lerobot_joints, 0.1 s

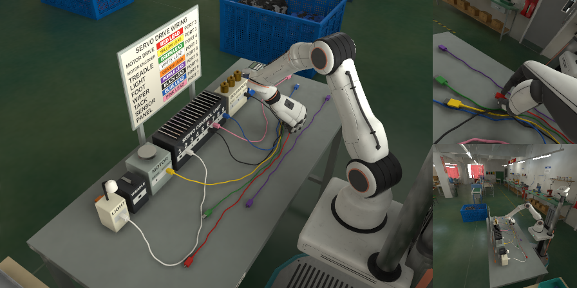R joints 26 35 100 -57 86 143, 442 -350 36, 6 -25 -97, -99 -16 -2, 1, tips 22 50 175, 23 82 177, 9 63 89, -14 60 80, -31 59 72. Torso joints 515. Base. Camera 20 879 1095, 40 -62 -67, -84 -54 -1
{"j1.pos": 26.2, "j2.pos": 35.3, "j3.pos": 100.4, "j4.pos": -57.1, "j5.pos": 85.6, "j6.pos": 142.6, "grip.pos": 1, "thumb_x.pos": 22.0, "thumb_y.pos": 50.1, "thumb_z.pos": 175.2, "index_x.pos": 23.0, "index_y.pos": 82.0, "index_z.pos": 176.8, "middle_x.pos": 8.9, "middle_y.pos": 63.5, "middle_z.pos": 89.2, "ring_x.pos": -14.3, "ring_y.pos": 60.3, "ring_z.pos": 79.6, "little_x.pos": -31.2, "little_y.pos": 59.5, "little_z.pos": 72.3, "t1.pos": 515.5, "forward.pos": 0.0, "left.pos": 0.0, "turn_left.pos": 0.0}

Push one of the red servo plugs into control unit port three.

{"j1.pos": 24.5, "j2.pos": 29.8, "j3.pos": 102.9, "j4.pos": -59.0, "j5.pos": 88.5, "j6.pos": 138.8, "grip.pos": 0, "thumb_x.pos": 23.2, "thumb_y.pos": 65.0, "thumb_z.pos": 170.2, "index_x.pos": 24.8, "index_y.pos": 67.1, "index_z.pos": 171.6, "middle_x.pos": 8.7, "middle_y.pos": 63.6, "middle_z.pos": 89.2, "ring_x.pos": -14.3, "ring_y.pos": 61.7, "ring_z.pos": 79.2, "little_x.pos": -30.4, "little_y.pos": 58.7, "little_z.pos": 72.3, "t1.pos": 515.6, "forward.pos": 0.0, "left.pos": 0.1, "turn_left.pos": 0.0}
